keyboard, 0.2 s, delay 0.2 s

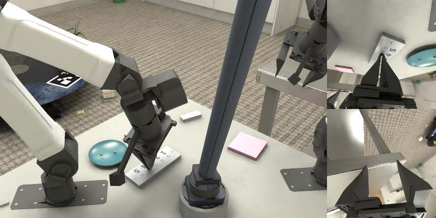R 351 420 792, -5 85 53, -91 -26 33, 75. L -36 513 547, 22 92 33, -84 0 55, 5. Camera 540, 0 55 84, 100 0 0

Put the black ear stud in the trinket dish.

L> a10 r12 w6 i1 q3 l1 x2
